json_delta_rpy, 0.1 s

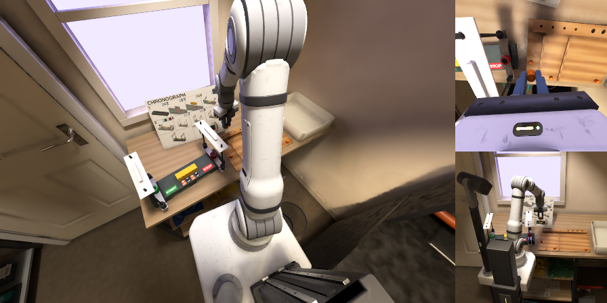R 507 -91 241, 0 -1 -100, 28 -96 1, 18. Base. Head -23 54. Camera -9 121 776, 54 -23 -81, -39 -92 0

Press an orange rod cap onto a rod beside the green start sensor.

{"arm": {"position": {"x": -0.6, "y": 8.8, "z": 20.3}, "rotation": {"roll": 0.2, "pitch": 0.3, "yaw": -0.5}, "grip": 0.00}}
